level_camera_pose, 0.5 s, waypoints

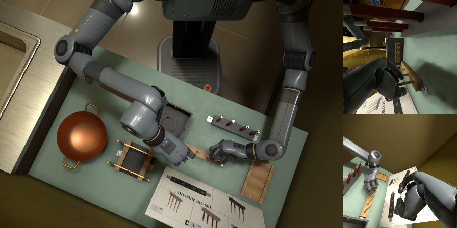R 26 872 25, 12 99 -9, 75 -14 -64, 4, tips 17 32 108, 25 60 109, 6 44 75, -13 40 67. L 179 1101 -2, -53 64 -56, 77 8 -64, 20, tips 17 -29 123, 25 -65 125, 6 -65 124, -13 -40 67. Base. Camera 1159, 0 99 16, 100 0 0
R506718256512599491575486436004t500500500i500500500m500500500r500500500 L545775249447564444577508436020t500500500i500500500m500500500r500500500 B500500500

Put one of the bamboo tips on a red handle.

R507718256511599491575485436004t499499499 L545775249448565444577508437007t500494500i500509500m500507500r500500499
